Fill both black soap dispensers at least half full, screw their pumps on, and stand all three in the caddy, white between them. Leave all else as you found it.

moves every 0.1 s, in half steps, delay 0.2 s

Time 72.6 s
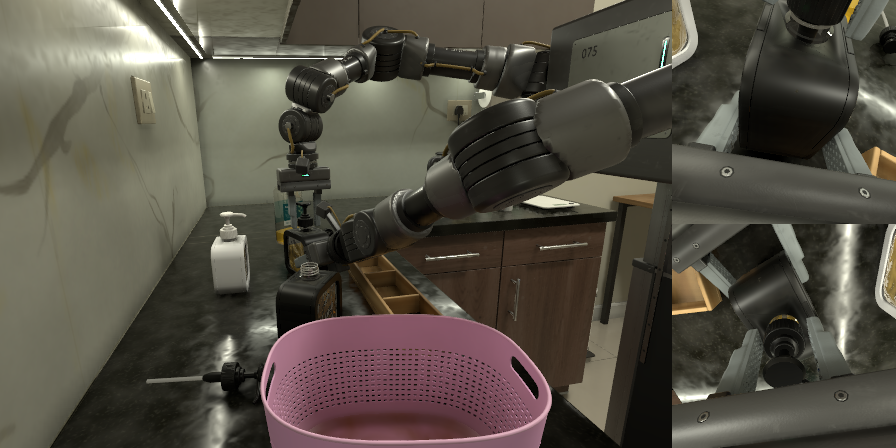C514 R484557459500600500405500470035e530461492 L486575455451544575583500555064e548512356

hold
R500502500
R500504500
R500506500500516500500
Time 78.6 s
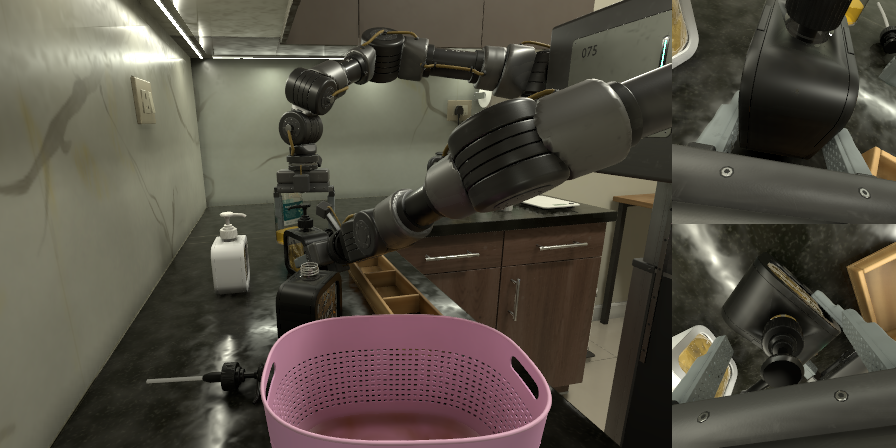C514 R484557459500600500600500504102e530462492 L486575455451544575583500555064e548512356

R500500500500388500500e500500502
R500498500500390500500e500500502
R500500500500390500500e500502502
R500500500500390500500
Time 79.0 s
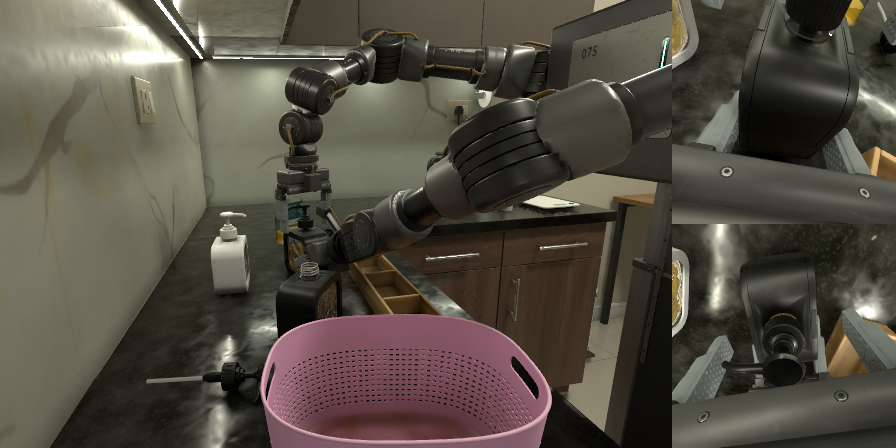C514 R484557459500600500571500571102e530463492 L486575455451544575583500555064e548512356

R500500500500390500500e500502502
R500498500500390500500
R500500500500390500500e500502502
R500500500500390500500e500502502
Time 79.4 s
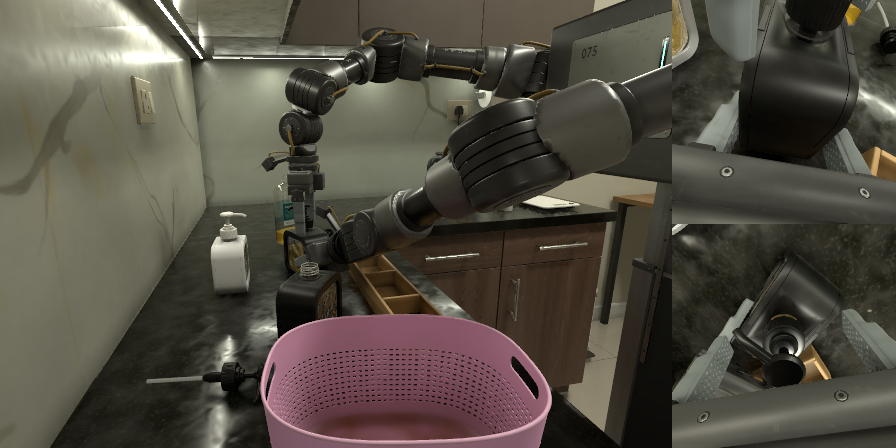C514 R484557459500600500504500600102e530462492 L486575455451544575583500555064e548512356

R502500500500398500500
R500500500500414500500e500498498
R500500500500440500500
R500500500500472500500
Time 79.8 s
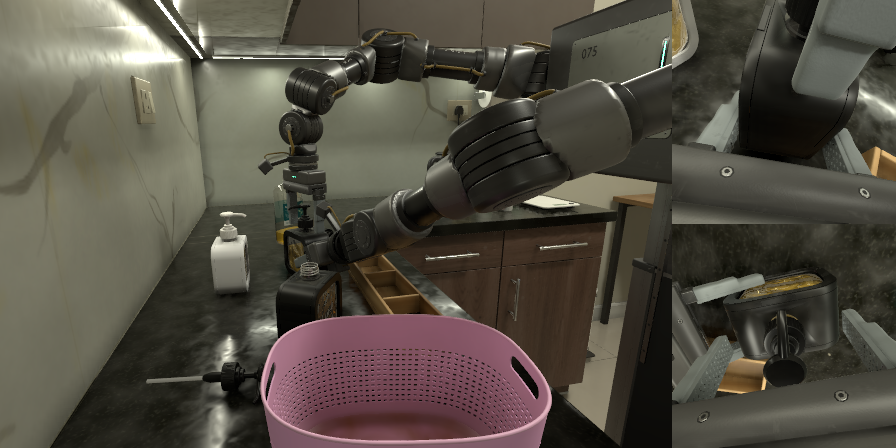C514 R484557459500600500436500577102e530462493 L486575455451544575583500555064e548512356

hold
hold
hold
R500500500500500500460
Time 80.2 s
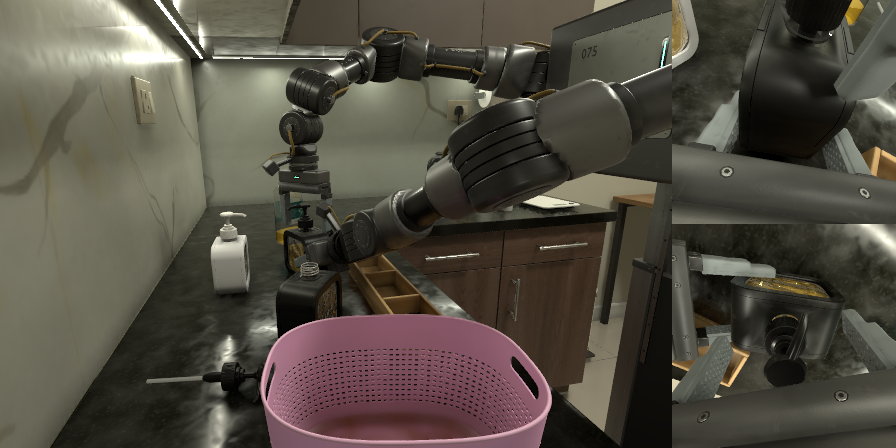C514 R484557459500600500418500557102e530462492 L486575455451544575583500555064e548512356

R500500500500500500460
R500500500500500500460
R500500500500500500460
R500498500500500500460
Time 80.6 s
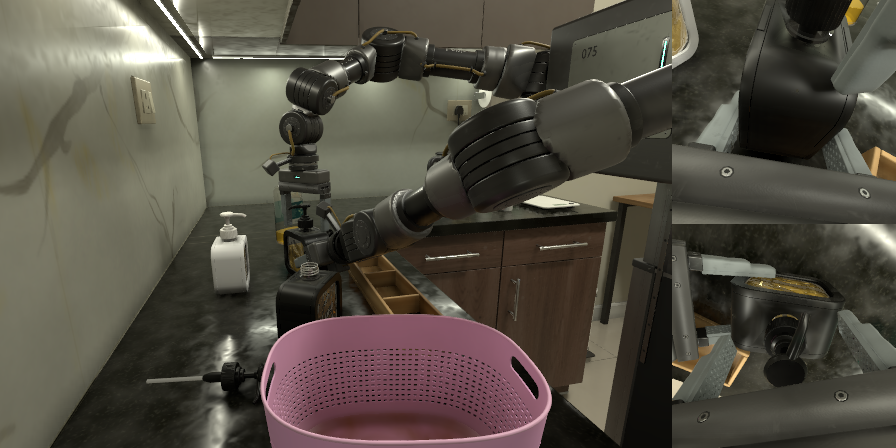C514 R484557459500600500418500557088e530462492 L486575455451544575583500555064e548512356

R500498500500500500460
R500500500500500500460
R500500500500500500460
R502500498500500500466
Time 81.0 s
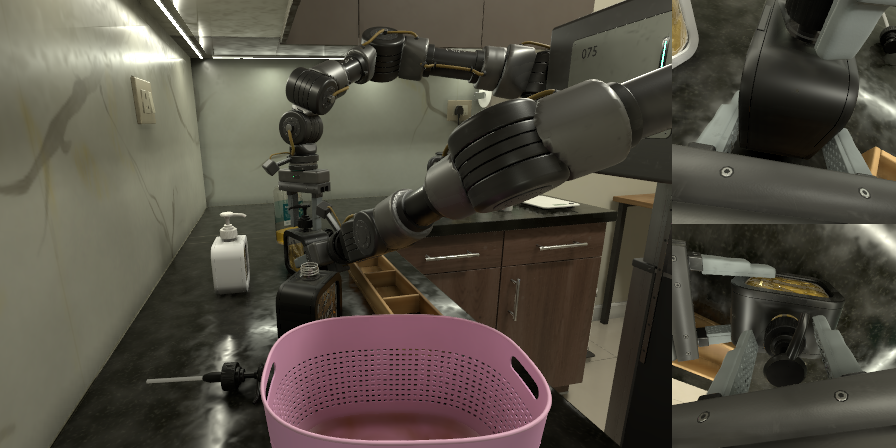C514 R484557459500600500418500557046e530462492 L486575455451544575583500555064e548512356

hold
R502502498
R502504500
R502506500500522498500
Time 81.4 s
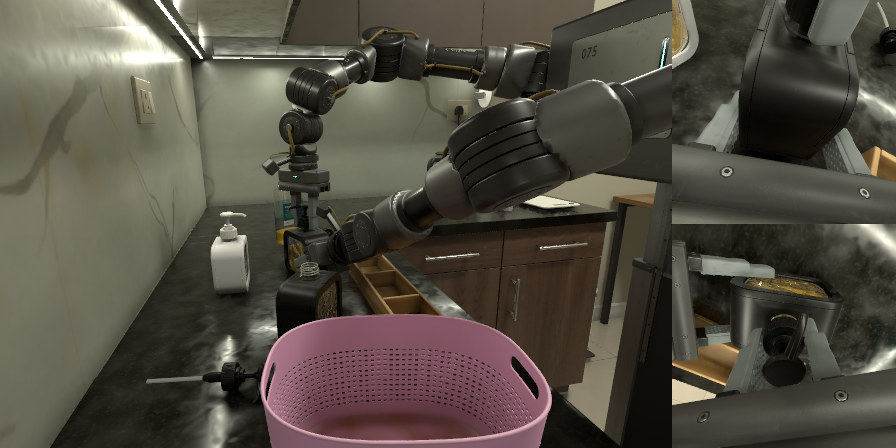C514 R484557459500600500418499557033e530462492 L486575455451544575583500555064e548512356

R502506500500562498500
R502506498500594500500
R502506498500608500500
R502506498500610500500
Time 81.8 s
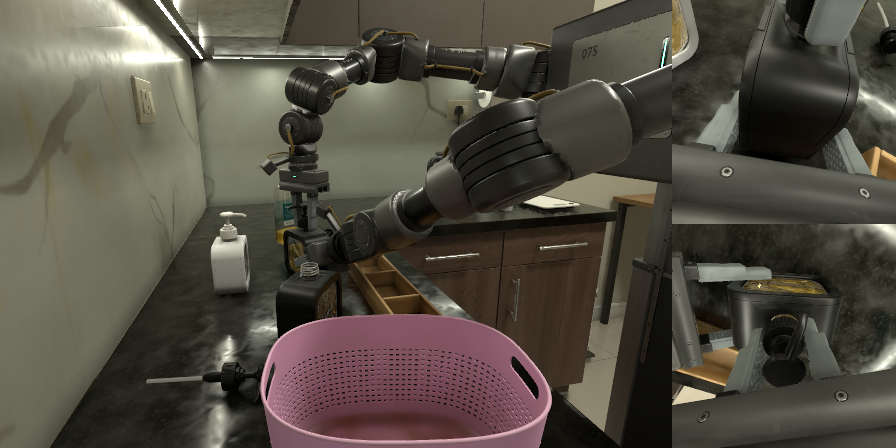C514 R484557460500600500428500570033e530463493 L486575455451544575583500555064e548512356

R502506500500612500500
R502506500500610500500e499520506
R502506500500610500500e500508504
R502504500500610500500e500500500
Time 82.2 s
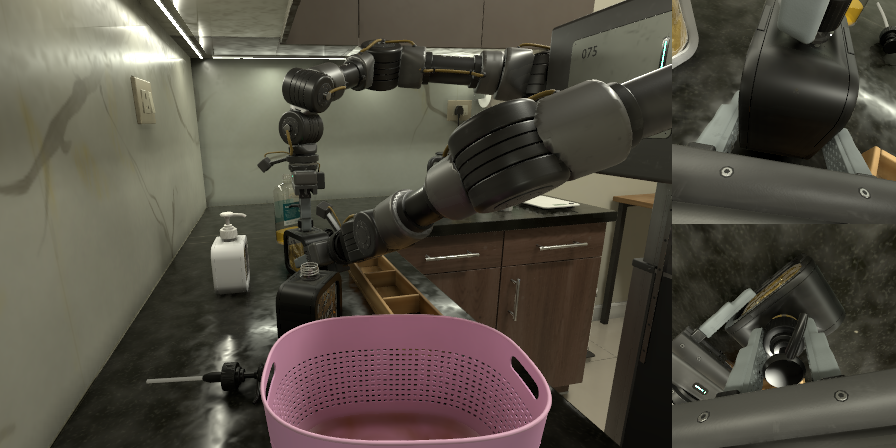C514 R484557459500600500494500600033e529468494 L486575455451544575583500555064e548512356

R502504498500610500500
R502504498500610500500e500500502
R502504500500610500500
R502504500500610500500e500500500
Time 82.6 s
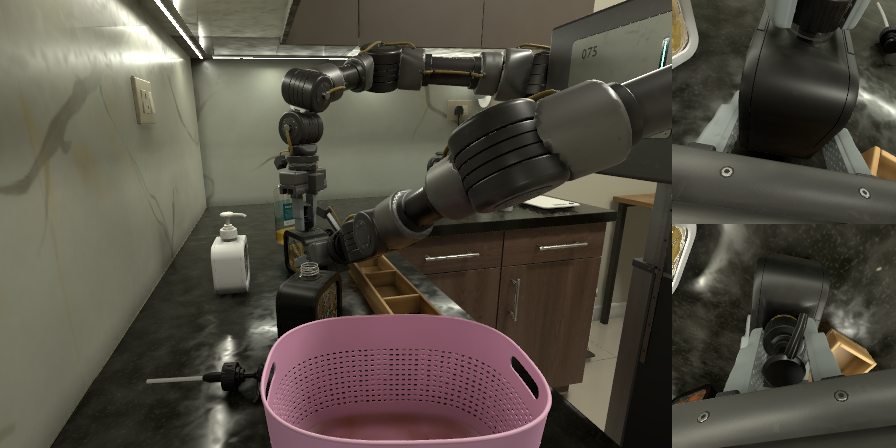C514 R484558459500600500563500578033e529469495 L486575455451544575583500555064e548512356

R500504500500610500500e500500498
R502504500500610500500e500498498
R502504500500610500500e500502500
R502502500500608500500e500502502
